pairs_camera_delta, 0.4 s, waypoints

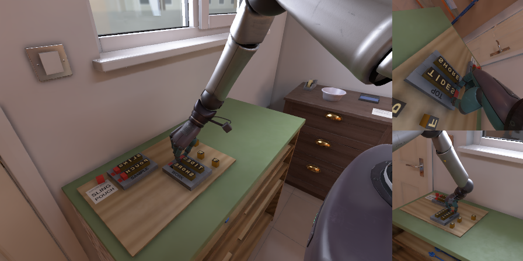R -51 95 726, -18 72 67, -70 39 -60, 7, tips 15 31 123, 16 61 124, 7 45 62, -10 43 56, -22 42 51. Base. Camera 1361, -2 -85 -52

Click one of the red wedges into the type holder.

position x=-2 y=-2 z=-1 rotation rx=-0.3 ry=+0.1 rz=-0.5 grip=-7 thumb thumb_x=+4 thumb_y=+32 thumb_z=-14 index index_x=+5 index_y=-30 index_z=-14 middle middle_x=+0 middle_y=+0 middle_z=+0 ring ring_x=+0 ring_y=-1 ring_z=+0 little little_x=+1 little_y=-1 little_z=+1 | base forward=+0 left=+0 turn_left=+0.0
